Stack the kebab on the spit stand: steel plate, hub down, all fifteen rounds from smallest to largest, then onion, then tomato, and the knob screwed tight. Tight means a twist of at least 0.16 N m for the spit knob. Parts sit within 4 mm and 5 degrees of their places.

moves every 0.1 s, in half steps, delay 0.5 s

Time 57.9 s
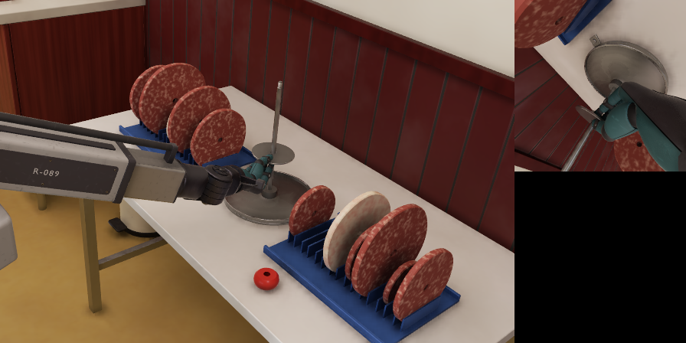C531 R519689575547468582519595526000t516542622i520557621m503556622r488554619l472573608e468669517

hold
Rt503532479i498482492m501492496
R504494502
R504482502t502532480i498482493
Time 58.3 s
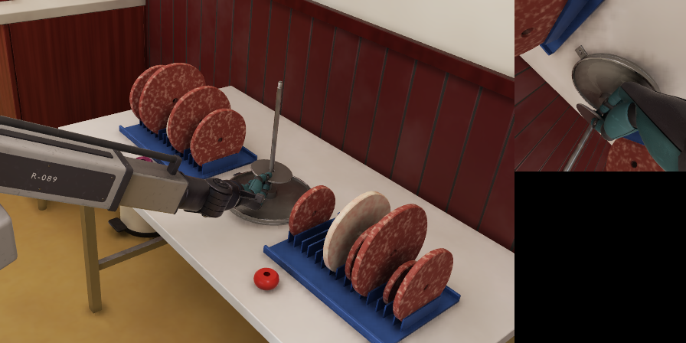C531 R519700576547474584516596521000t518543621i520557622m504555622r488552618l472573608e469676518

R503468504t502531480i501483494
R501452503t502530481i502484495r501497499
R503438504t503530480r501496498
R505428503503502499500
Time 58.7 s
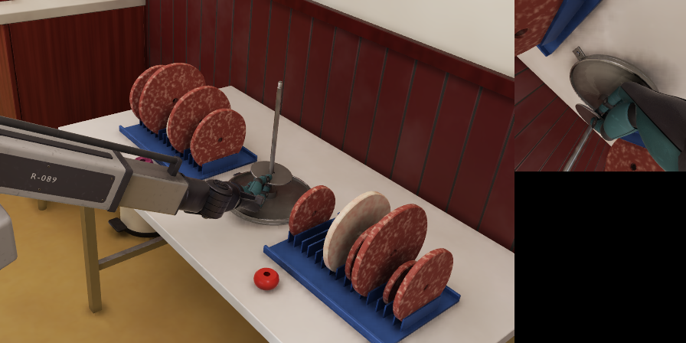C531 R519701576547474584515597521000t519543621i521557622m504555622r487552618l472573608e469676518

R505436503
R503438504m500490496r500499500
R503436504
R503434504
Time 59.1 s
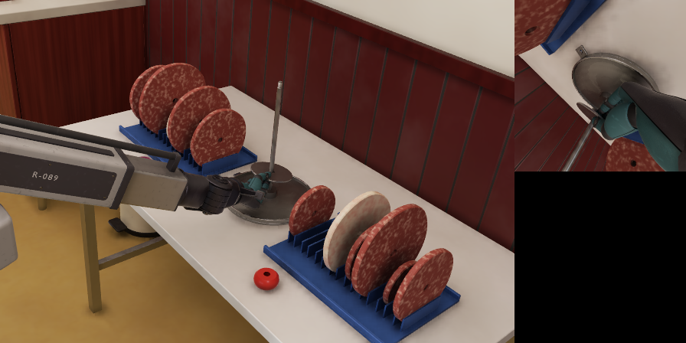C531 R519697576547475585515597520000t518546621i519560622m504559623r487557620l472573608e468672517

R503436504i502482494r501497499
R503436504
R503436504
R504436502
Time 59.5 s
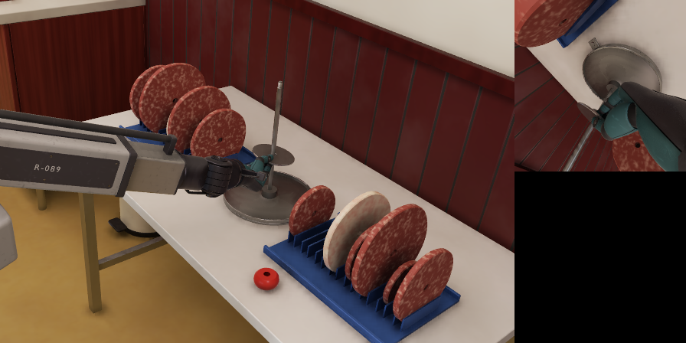C531 R519685575548475584516597520000t518545621i518559622m504558622r487554619l472573608e468662517

R504436502
R504438502
R504436502
R504438502
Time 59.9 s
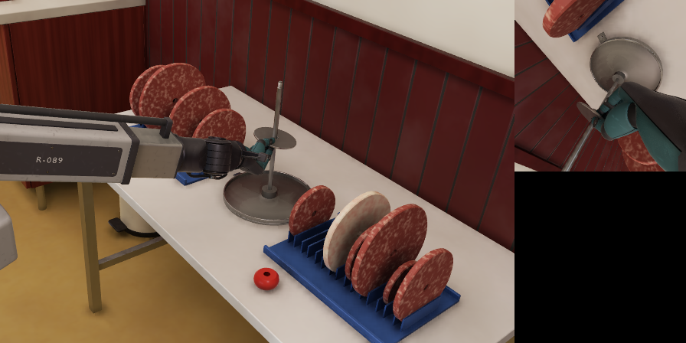C531 R519673576548475584515597520000t518545621i520559622m503557622r488554619l472573608e467652517

R503438504
R504436502
R504436502
R504438502
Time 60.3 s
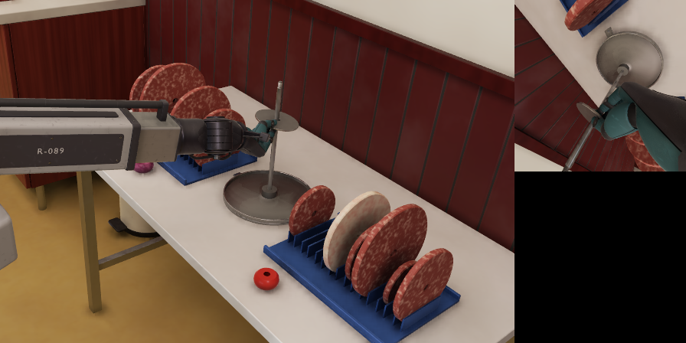C531 R519661576548475584515597520000t519545621i520559622m503557622r488554619l472573608e467642517

R502438501
R502436501t501531479r500499500
R502438501
R502446501
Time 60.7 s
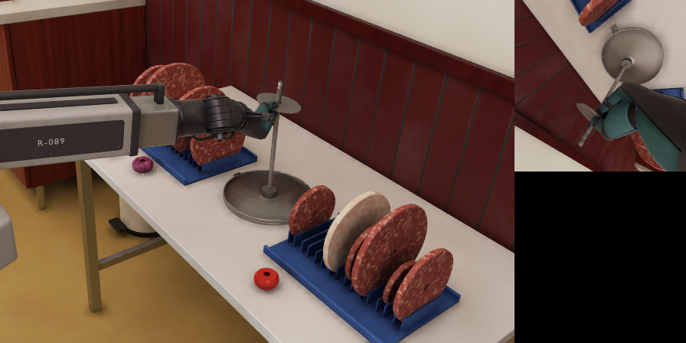C531 R519649576547475584515597520000t519545621i520559622m503557623r488554619l472573608e466632517

R501452503
R501462503
R499472502
R500484500
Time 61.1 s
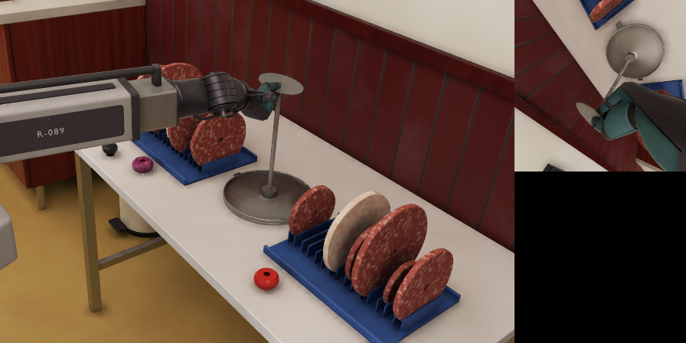C531 R519636576548475584515597520000t519545621i520559622m503557623r488554619l472573608e466622517

hold
hold
hold
R499502502499500497500
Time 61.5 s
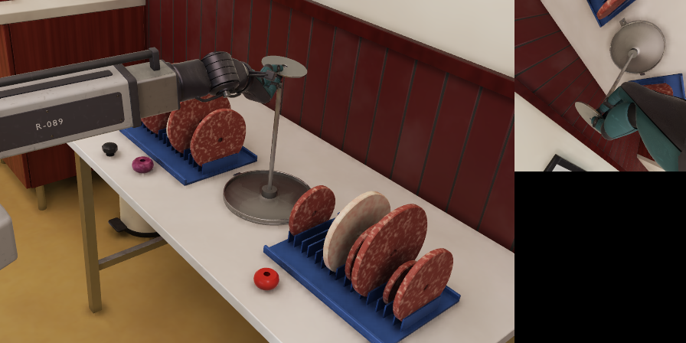C531 R519627576548475584516597520000t519545621i520560622m503557623r488554619l472573608e466614517

R499506502499500493500
R498508504500502491500
R496508503500502491500
R496508503498502490500
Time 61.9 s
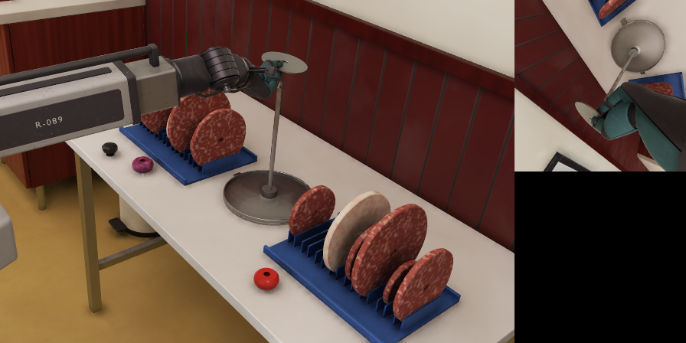C531 R519625576548474584516597521000t519545621i520560622m503557623r488554619l472573608e466613517

R497510501499500488500
R497510501501500489500
R497510501500502491500
R499510502499502493500t500530479m501489495r500498499
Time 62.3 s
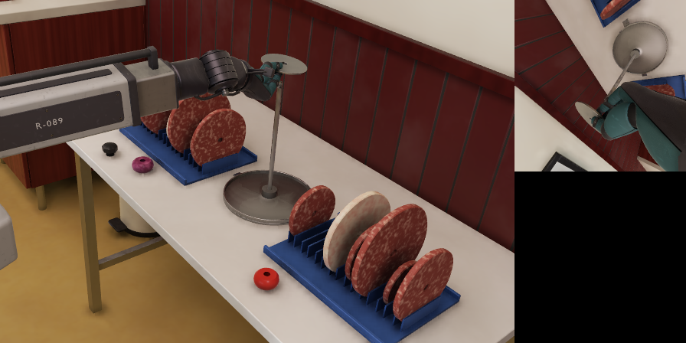C531 R519626576547473584519596520000t519545621i520560622m503557623r488554619l472573608e465615517

R499510502499500493500
R499510502500500496500
R500508500
R502508501r500499500
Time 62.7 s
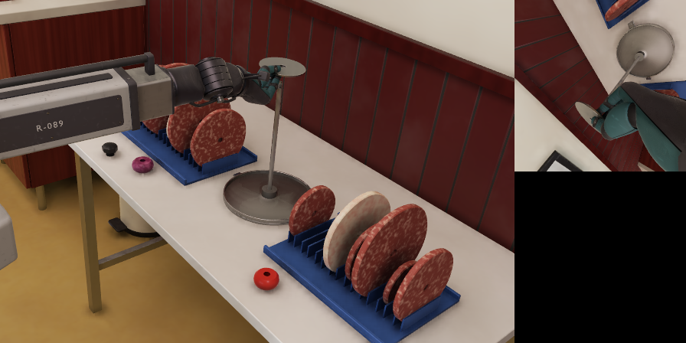C531 R518628576546470584527595519000t519545621i520560622m503557623r488554619l472573608e464618517

R502510501
R501510503
R499510502
R499510502
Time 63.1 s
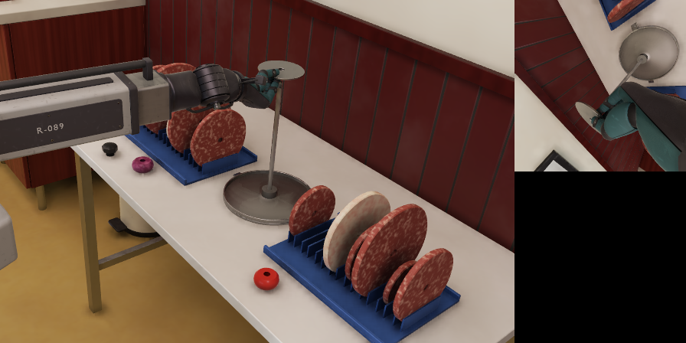C531 R518630576545469584531593518000t519545621i520560622m503557623r488554619l472573608e462621517

R500510500
R502508501
R502508501
R502508501
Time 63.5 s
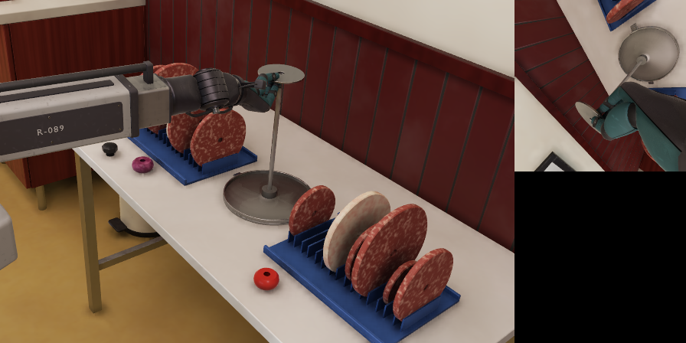C531 R518633576545469584531593518000t519545621i520560622m503557623r488554619l472573608e462623517

R502510501
Rt499530479r500499500
R499504502
R499500502
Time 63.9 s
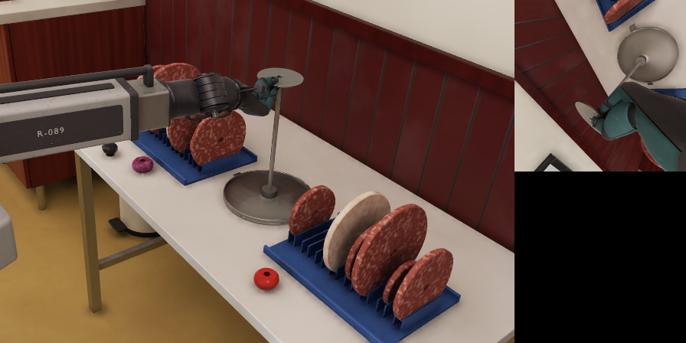C531 R518635576545469584531593518000t519545621i520560622m503557623r488554619l472573608e462624517

Rr500501500
hold
R502508501
R502526501r500498499
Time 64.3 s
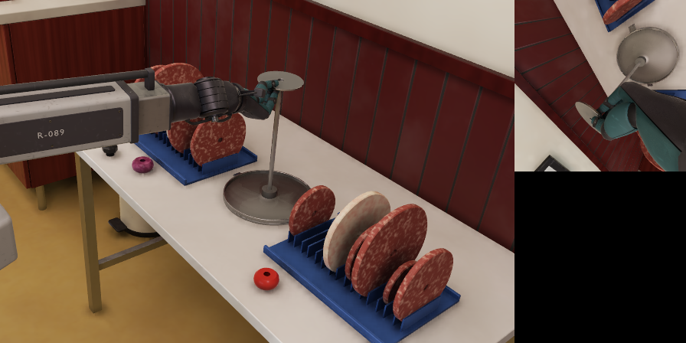C531 R518637576545469584531593518000t519545621i520560622m503557623r488554619l472573608e463626517

R502550501t499530480r501494498
R499572502
R501588503
R502592501r500498499
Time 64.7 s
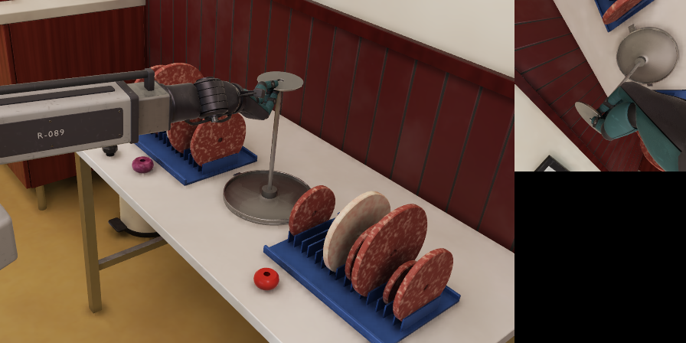C531 R518637576545469584531593518000t518545621i520560622m503557623r488555620l472573608e462626517

R502592501
R501592503
R501594503
R501594503
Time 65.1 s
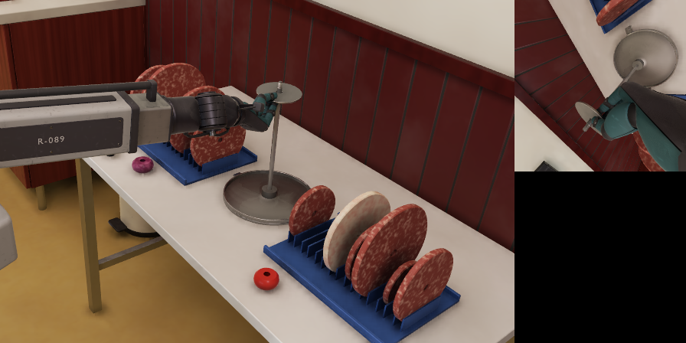C531 R518647576545469584531593518000t519545621i520560622m503557623r488553619l472573608e463634517

R501592503
R501590503495500502500
R501584503490502506500
R501574503489502508500
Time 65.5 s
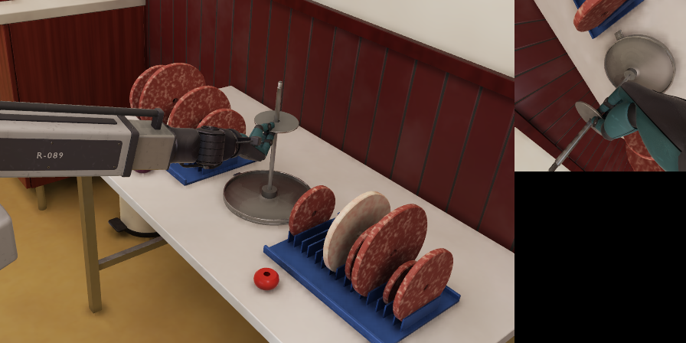C531 R518667576545469584531593518000t519545621i520560622m503557623r488553619l472573608e463651518

R501556503492502507500
R501540503494502504500
R501522503
R501510503
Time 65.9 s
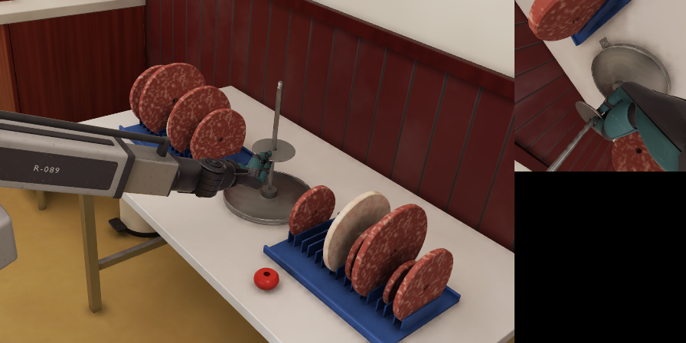C531 R518686576545470584531594517000t518545621i520560622m503557623r488553619l472573608e464666519

Rt498530479i500481493
R501498503
hold
R501500503496500503500t498517491i498490497m501494497r500499500
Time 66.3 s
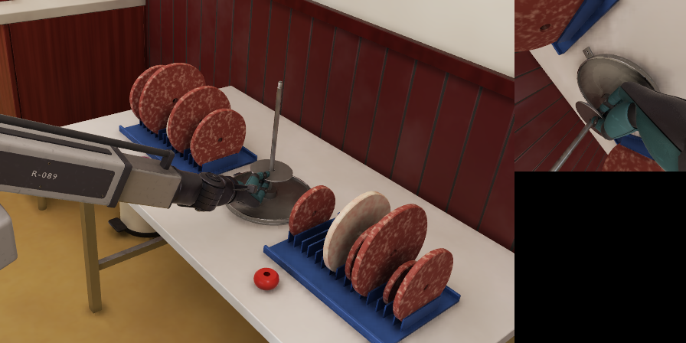C531 R518700576547477585527596511000t519545621i520560622m503557623r488553619l472573608e465674520

R501506503490502506500t500501500i499500500m500499500r500499500
R501510503483504512500t500499500i499501500m500501500r500500499l500501500
R500512504474504516500r500501500
R499510506467506521500t500500499i499500500m500501500r500502500l500502500
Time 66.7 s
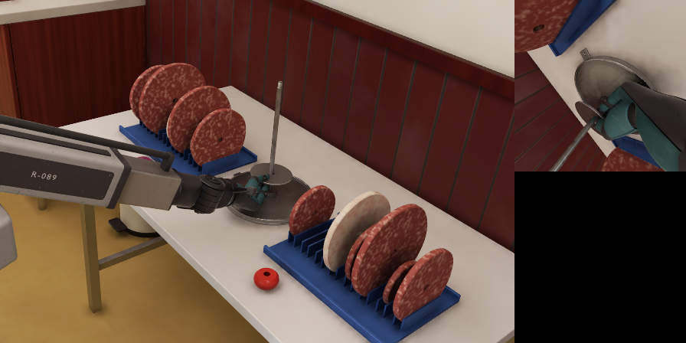C531 R518701576548478585527596510000t518545621i522560622m503557623r488553619l472573608e465675520

R501510507461508525500t500500499i499500500m500501499r500502500l500502500
R504506506459512524500t499495500i499504501m500505500r500505500l500505499
R503504499466510519500t498488501i500508500m500509499r500512500l500509498
R499502493477508515500t497487502i500509500m501510500r500513500
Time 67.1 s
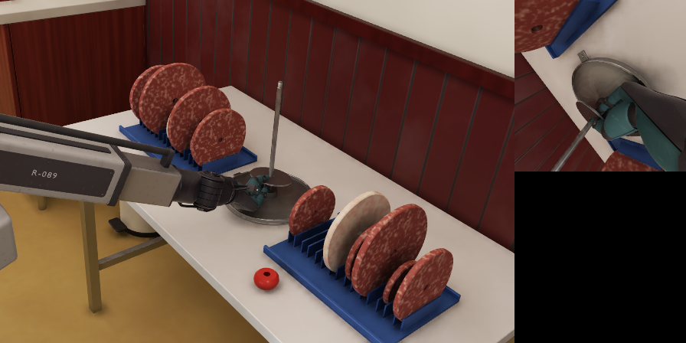C531 R518703576549486586523597503001t519543622i522561623m503558623r488553619l472573608e465673522

R494502486t497491501i500507499m501504500r500508500l500504499
R491498482496502503500t498495500i500504498m500499500r500502500
R488498478t499498500i500501498m500497500r500499500l500499500
R488500478i500497500l500498500
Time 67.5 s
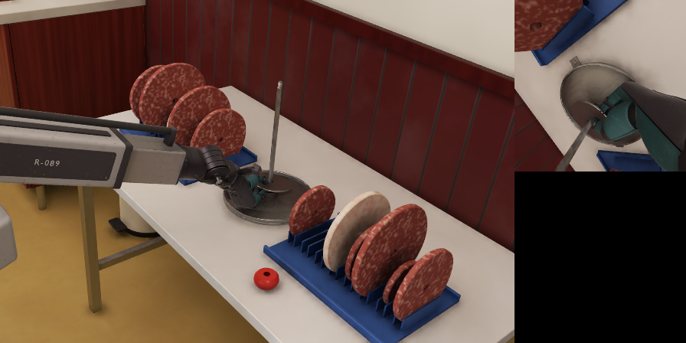C531 R517706578553516583507597477005t519543621i521564623m503561623r487557619l472576607e467663530

R488502480i500495501r500499500l500498501
R487500478i500494501m500499500l501496501
R488500476i500495500l501496501
R488498471498500499500
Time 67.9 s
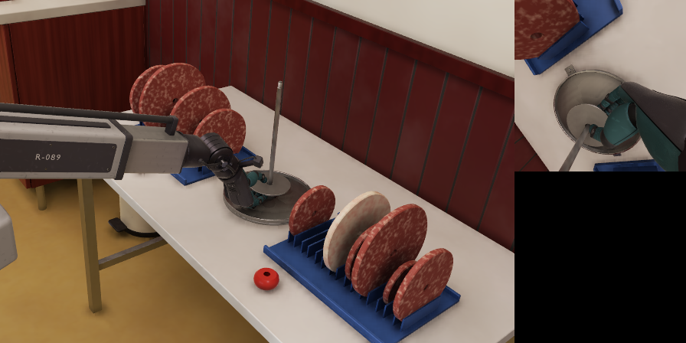C531 R516706575555528579500594467025t516530622i521573623m504568623r487568619l472583606e467659531

R489488456491498495500l500498500
R490476445486498493500l500498500
R498474452484498492500
R505480469487498491500l500498501
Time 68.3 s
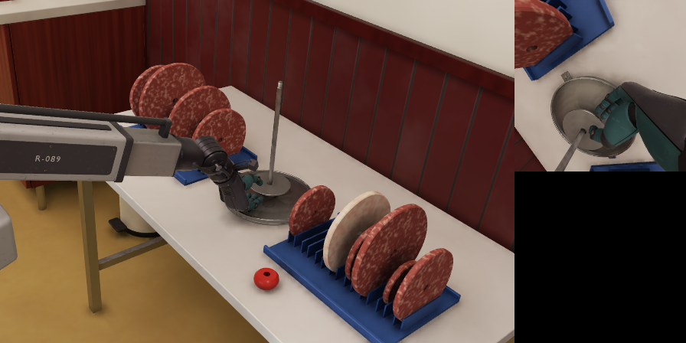C531 R514706570555528579500594467024t515529622i521570623m504566623r488567619l472581607e464659527

R505488485492500494500l500498501
Rl500497500
Rl500497500
R502502501l500497500
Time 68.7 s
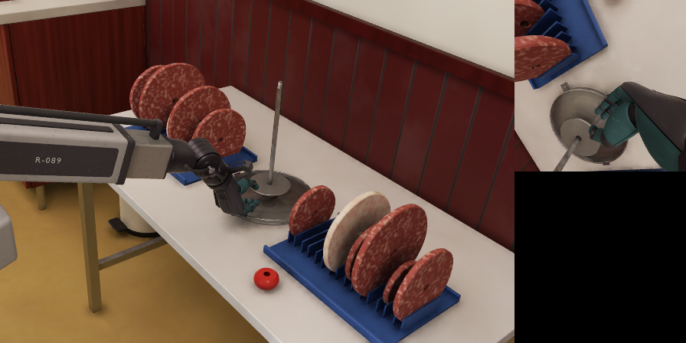C531 R511704562555530578502593463022t515529622i521567623m504566623r488567619l473577607e460656521

Rl500497500
Rl500497500
Rl500497500
R500502500
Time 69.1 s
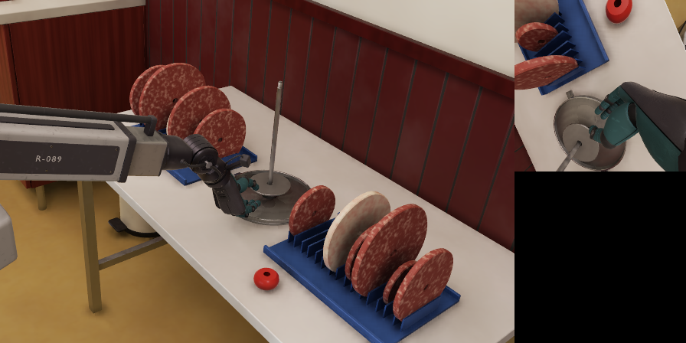C531 R512701556555533577507590456022t515529622i521567623m504566623r488567619l473575608e459653519

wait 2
R502500501
Rt500498500i501502500m500501500
Rt499489502i501512501m500507502r500495498l500499500
Rt499476502i502525499m501521502r501483491l503488497
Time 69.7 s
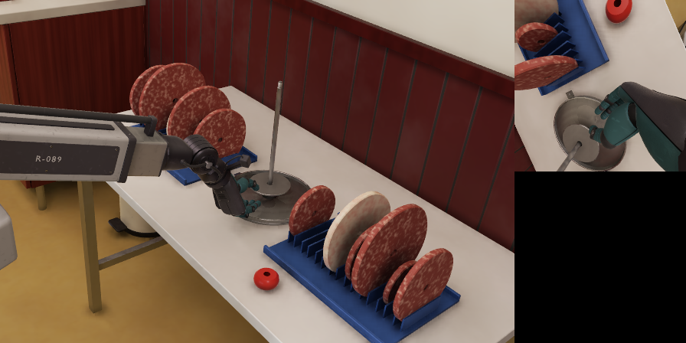C531 R512701556556533576507590456022t515529622i521567623m504566623r488567619l473569608e459653519

Rt500470501i502532497m502532501r502473476l507472486
Rt501471498i502525495m502531498r503472466l508470473
Rr502482473l505478471
Rl503491480
Rr501498496l502496488
Rt499500500m500499500r501499494l502498494
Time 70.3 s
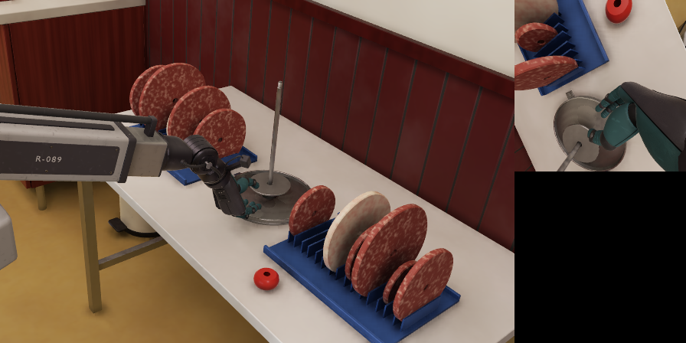C531 R512701556556533576507590456042t514519624i522578624m504574624r488561617l473566607e459653518

R503498495494500499500t500504500i500497501m500495500l502499495
R508494484488498496500t500507500i500493502m500492500
R513490471482498491500t500510500i500491503m500490500
R516484459473498486500t500511500i500490502m500489500
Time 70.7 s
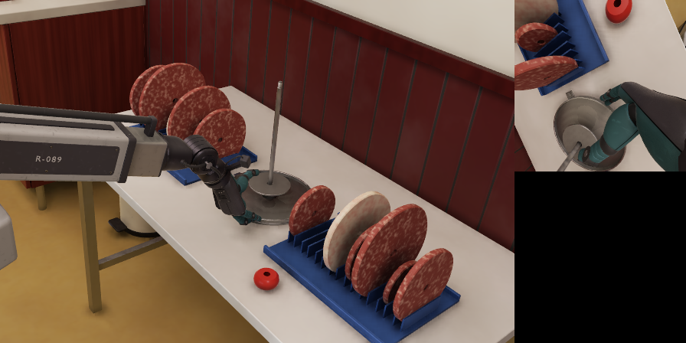C531 R512701556556533576507590456093t515491622i524603619m506604623r491533584l480534578e459653518

R520482452468498484500t500511500i500491502m500489500
R524480447464498482500t500511500i500491501m500489500
R524480447464500482500t500509500i500490501m500489500
R524482447464500482500t500507500i500489500m500488500
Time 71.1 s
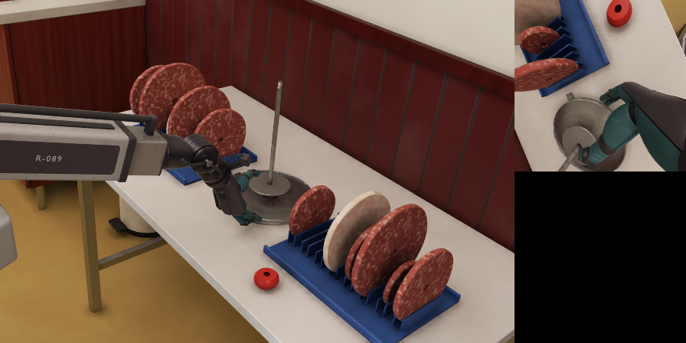C531 R512701555556534576508588454093t515493622i524602620m506601623r492532579l482532571e459653518

R526484448463500481500t500506500i500489500m500488500
R529486452463500481500t500506500i500491500m500489500
R531488453463500481500t500506500i500493500m500496500
R532490454463498481500t500507500i500494500m500497500
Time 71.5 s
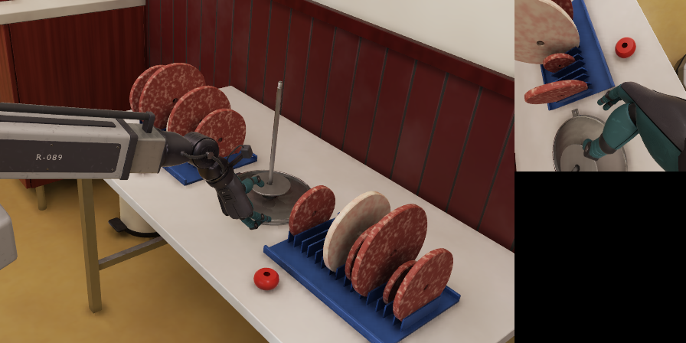C531 R516697544558544568519574436065t515507622i524589623m506587623r492532578l482532570e459650516

R532492455463498481500t500507500i500495500
R531492457463500479500t500501500i500498500m501500500
R532492460465500480500t500508498i499493499m500494499r500499498l500500499
R533496461464500482500t500502500i500499500m500499500r500500499l500500501
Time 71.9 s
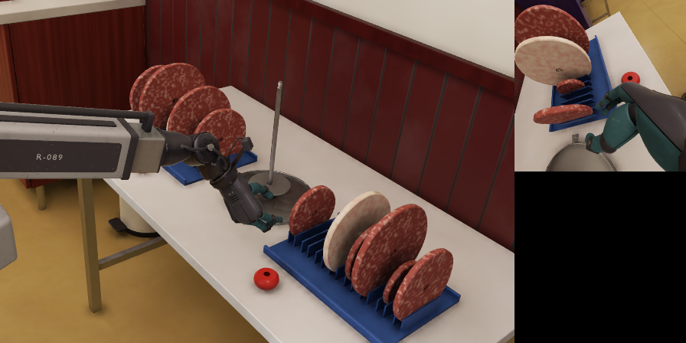C531 R522694533564553556528552419043t515516622i524575623m506572623r492532578l482532570e459649515

R532498463464500482500t500504499i500498500m500499500
R528498467466500483500t501514496i500495499m500495498r500499497l501500498
R523498472471500486500t500501500i500502500m500501500r499500500l501500500
R521498477478502486500l500500501
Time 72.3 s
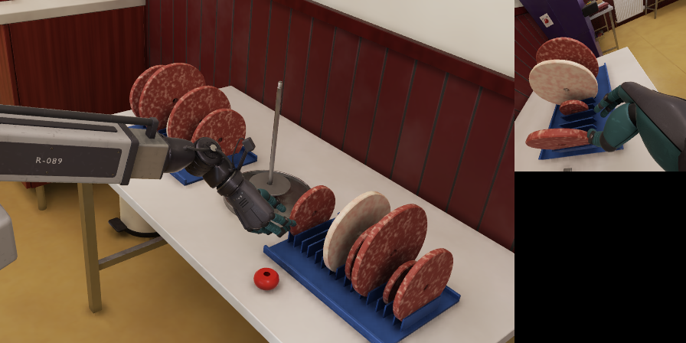C531 R528692524569556545535528411032t515523622i524569623m506569623r492532578l482532570e461652514

R517500484483502489500t499493502r500500501
R513500488486500493500m500502501
hold
hold
